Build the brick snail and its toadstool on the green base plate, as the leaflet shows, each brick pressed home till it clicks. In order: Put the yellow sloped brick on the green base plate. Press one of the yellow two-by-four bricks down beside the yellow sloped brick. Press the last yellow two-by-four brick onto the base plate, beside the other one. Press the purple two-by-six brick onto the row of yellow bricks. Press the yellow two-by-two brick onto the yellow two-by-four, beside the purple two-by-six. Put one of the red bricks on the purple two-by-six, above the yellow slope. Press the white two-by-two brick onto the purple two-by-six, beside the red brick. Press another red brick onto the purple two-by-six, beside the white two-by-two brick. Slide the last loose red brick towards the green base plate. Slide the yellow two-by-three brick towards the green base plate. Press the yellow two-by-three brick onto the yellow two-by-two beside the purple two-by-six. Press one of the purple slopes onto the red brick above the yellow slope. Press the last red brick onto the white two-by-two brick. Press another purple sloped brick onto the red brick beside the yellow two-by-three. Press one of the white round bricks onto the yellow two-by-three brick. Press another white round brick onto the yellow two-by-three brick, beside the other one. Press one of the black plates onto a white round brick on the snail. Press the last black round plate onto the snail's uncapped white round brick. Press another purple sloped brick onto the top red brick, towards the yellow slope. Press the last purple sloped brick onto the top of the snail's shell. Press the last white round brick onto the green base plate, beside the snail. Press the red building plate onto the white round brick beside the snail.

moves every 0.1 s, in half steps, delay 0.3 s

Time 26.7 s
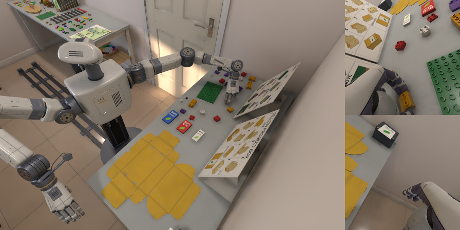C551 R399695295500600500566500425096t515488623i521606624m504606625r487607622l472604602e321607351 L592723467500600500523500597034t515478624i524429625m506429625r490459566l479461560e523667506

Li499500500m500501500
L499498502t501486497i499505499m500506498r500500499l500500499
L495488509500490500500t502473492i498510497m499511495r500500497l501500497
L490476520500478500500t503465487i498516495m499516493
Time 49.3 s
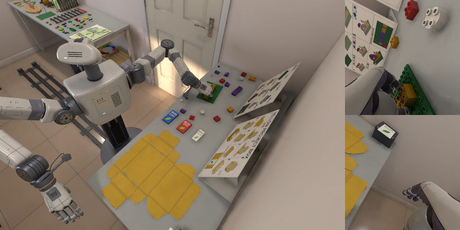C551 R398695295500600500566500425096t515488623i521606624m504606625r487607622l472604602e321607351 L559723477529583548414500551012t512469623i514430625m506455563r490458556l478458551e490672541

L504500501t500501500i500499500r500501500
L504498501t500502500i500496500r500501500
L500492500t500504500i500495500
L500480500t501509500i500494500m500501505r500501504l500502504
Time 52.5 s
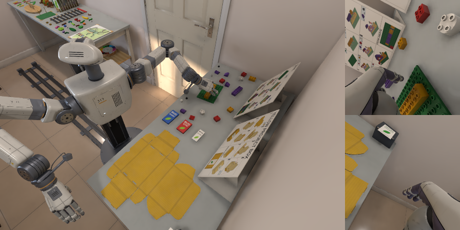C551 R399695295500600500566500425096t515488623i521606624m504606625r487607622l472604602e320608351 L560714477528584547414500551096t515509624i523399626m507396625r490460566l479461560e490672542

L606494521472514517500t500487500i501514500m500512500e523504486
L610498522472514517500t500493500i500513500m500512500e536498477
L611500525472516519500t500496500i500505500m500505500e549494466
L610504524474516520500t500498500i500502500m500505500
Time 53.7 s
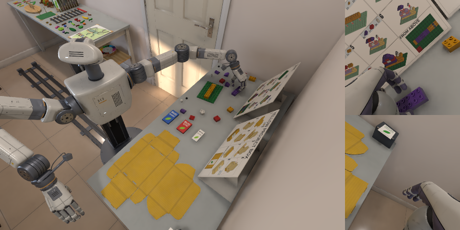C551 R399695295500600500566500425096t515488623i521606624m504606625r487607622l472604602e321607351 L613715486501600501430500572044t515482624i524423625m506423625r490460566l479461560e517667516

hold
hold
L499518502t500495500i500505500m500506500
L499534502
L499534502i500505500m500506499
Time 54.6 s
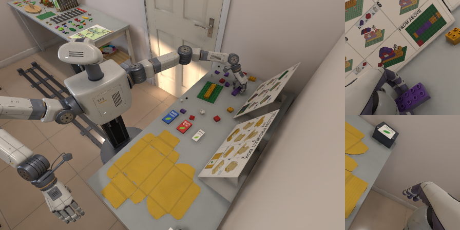C551 R399695295500600500566500425096t515488623i521606624m504606625r487607622l472604602e321607351 L614723487500600500430500572036t515480624i524428625m506429625r490460567l478461559e519668513

Lt499501500i500505500m500503500
Lt500493499i499503500m500503499r500500499
L498498501t502476493i498510497m499510495r500500497l501500498
L483484501499498502500t504461485i498516494m499517492
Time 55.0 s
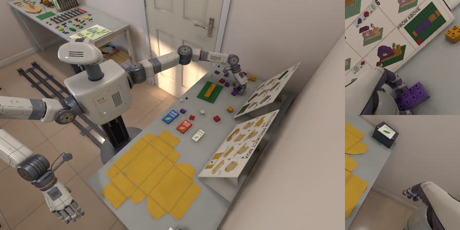C551 R399695295500600500566500425096t515488623i521606624m504606625r487607622l472604602e321607351 L614723487500600500430500572029t515478625i524433626m506434626r490460567l478461559e519668513

L464468502499494502500t505458481i498520492m499520490r500500497l501500497
L434460506500488500500t505458482i497521492m499521490r500500497
L408460510500484500500r500500497l500500498
L393464512500482500500i497521492r500500497l500500498e406532592
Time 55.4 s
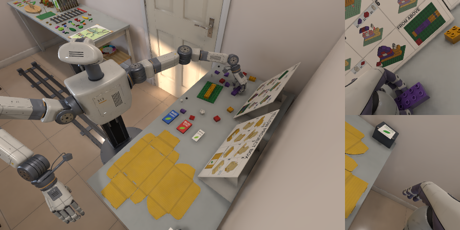C551 R399695295500600500566500425096t515488623i521606624m504606625r487607622l472604602e321607351 L612721487499600500430500571025t515475624i524435625m506435625r490460564l479461558e516668518

L392470509500482500500r500500497l500499498e410530577
L394478508498482501500
L398482507499484502500r500499497l500499498
L407488507499486502500
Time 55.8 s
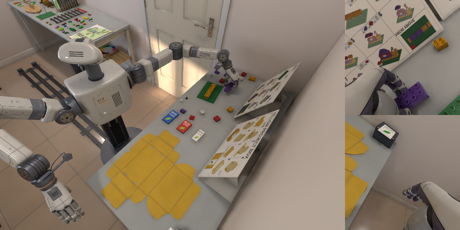C551 R399695295500600500566500425096t515488623i521606624m504606625r487607622l472604602e320607351 L594714489500600500422500563025t515475624i523435625m505435625r490460560l479461555e498673536

L424496506499488502500
L447508504499492504500r499499499l500499498
L466518501499496502500
L485518502499498502500
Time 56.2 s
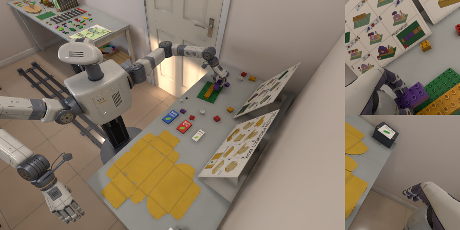C551 R399695295500600500566500425096t515488623i521606624m504606625r487607622l472604602e320607351 L574710490501600500415501553025t515475624i524435625m505435625r491459557l479459552e483675545

L496512501t504458481r500499499
hold
hold
hold
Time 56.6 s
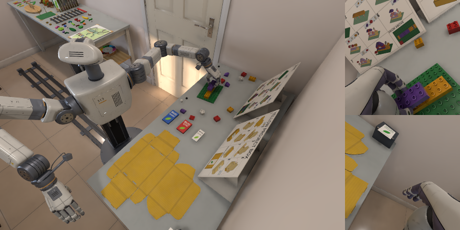C551 R399695295500600500566500425096t515488623i521606624m504606625r487607622l472604602e321607351 L568713491500600499414500551025t515475624i524435625m505435625r490458557l478458551e479676547

L502508499500502500500
L507514498500504500500
L507514498
L502510499
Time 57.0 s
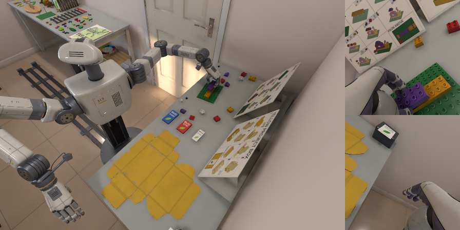C551 R399695295500600500566500425096t515488623i521606624m504606625r487607622l472604602e321607351 L569714491499600499414500551025t515475624i524435625m505435625r490458556l478458551e479675547

L499506502
hold
hold
L498502499
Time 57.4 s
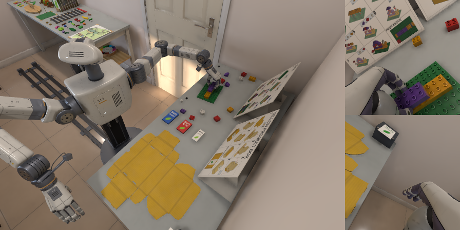C551 R399695295500600500566500425096t515488623i521606624m504606625r487607622l472604602e321607351 L569716490499600499415500552025t515475624i524435625m505435625r490458556l478458551e479675546

L498502501e498510499
Le498510499
L499506502
L500510500
L498530501501500502500
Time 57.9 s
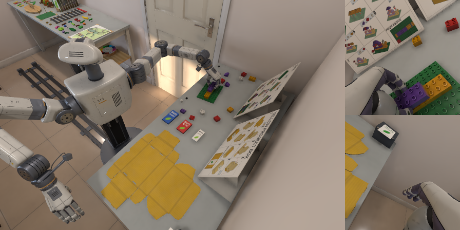C551 R399695295500600500566500425096t515488623i521606624m504606625r487607622l472604602e321607351 L569716491499600499415500552025t515475624i524435625m505435625r490458556l478458551e479677546

L495548505503500505500
L494550507
hold
L496538507502500507500
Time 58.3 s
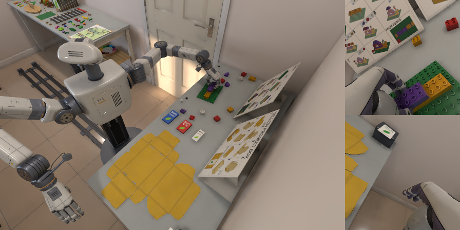C551 R398695295500600500566500425096t515488623i521606624m504606625r487607622l472604602e321607351 L569717491500600499415501552025t515475624i524435625m505435625r490458556l478458551e479676546

hold
hold
L499518504501500502500t504468488i498516495m500516494r500499500
L502502501500500500500t501489498i499506499m500506499r500499500
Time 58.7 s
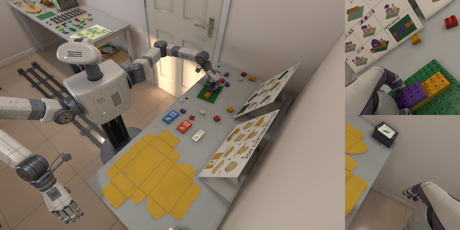C551 R398696295500600500566500425096t515488623i521606624m504606625r487607622l472604602e321607351 L569718491500600500415500552025t514475624i524435625m505435624r490458556l478458551e479676546

L504500501t500501500i500499500m500499500r500501500
L502500501t500503500i500497500m500497500r500501500
Lt500504499i500495500m500495500
L501500502t500506500i500491500m500491501r500501504l500501503
L510494517500498500500t500504500i500494500m500493501
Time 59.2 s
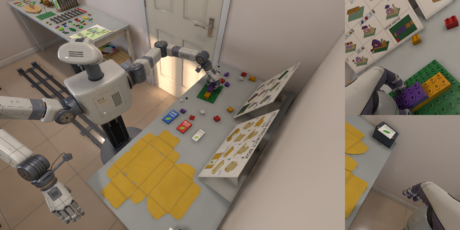C551 R399695295500600500566500425096t515488623i521606624m504606625r487607622l472604602e321607351 L569718491500600500415500552029t515477624i524434625m505434624r490458556l478458551e479676547

L514488531t500501500m501497500r500501507l501502506
L511490526500498500500m501500500l500501503
Lr500500504
Ll500500502
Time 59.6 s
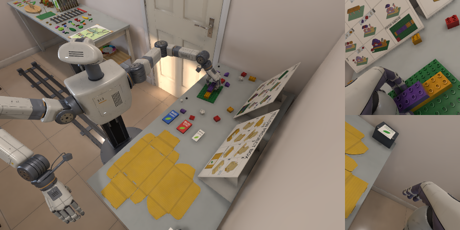C551 R399695295500600500566500425096t515488623i521606624m504606625r487607622l472604602e321607351 L570717493500600500414500551042t514482624i524426625m506425625r490459560l478459553e479676547

Lr500500502
hold
Lt501496500i500505500m500505500l501500502
hold
Lt500496500i500505500m500505500
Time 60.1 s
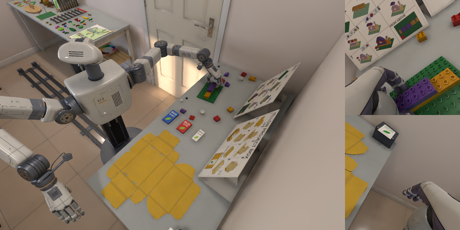C551 R399695295500600500566500425096t515488623i521606624m504606625r487607622l472604602e321607351 L571716495500600500414500551041t514482624i524426625m506426625r490459565l478461558e479676547

Lt500497500i500505500m500505500
Lt500497500i500505500m500505500
Lt500497500i500505500m500505500
Lt501493499i499503499m500503499
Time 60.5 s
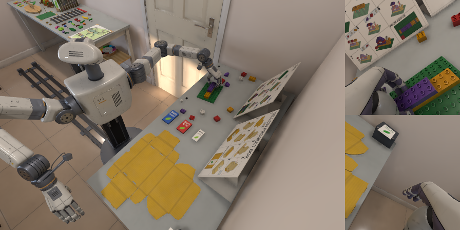C551 R399695295500600500566500425096t515488623i521606624m504606625r487607622l472604602e321607351 L571716495500600500414500551031t515477624i524432625m506432625r490459566l479461559e479676547

Lt502476494i498510497m499510496r500500498l500500498
Lt504462485i498517494m499516492r500500497
Lt505459482i498520493m499519491l501500497
Lt505459482i497522492m499521490r500500497
Lr500500497l501500498
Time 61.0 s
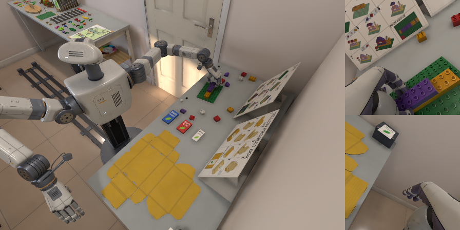C551 R399695295500600500566500425096t515488623i521606624m504606625r487607622l472604602e321607351 L571716495500600500414500551026t515476624i523434625m506434625r490459565l479461558e479676547

L500502500r500500497l500500498
L500504500r500500497l500500498
L499514502502500501500e500504500
L497532503503498503500r500499497l500499498e500506500
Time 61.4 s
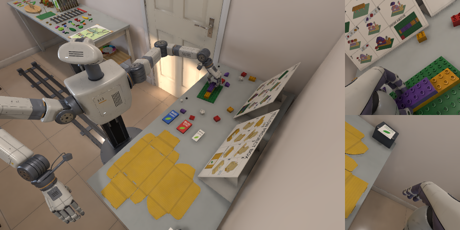C551 R399695295500600500566500425096t515488623i521606624m504606625r487607622l472604602e321607351 L571716495500600500414500551025t515475624i523434625m506435625r490460560l479460555e479676547

R502500501 L496538505
L496538507503500505500
Lr499499499l500499499
hold
hold
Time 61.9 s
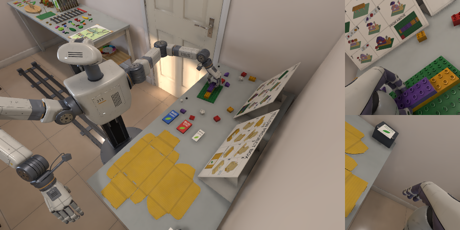C551 R398695295500600500566500425096t515488623i521606624m504606625r487607622l472604602e320608351 L571717495501600500414501550025t514474624i522434625m506434625r491459558l479460553e479676547

L499518504501500504500t504468488i499517495m499516494r500499499
L501502502499500502500t501489498i500506499m500506499r501500500
L502500501t500501500i500499500m500499500
L502498501t500503500i499497500m500497500r500501500
L502478494502496501500t500504500i499495500m500495500
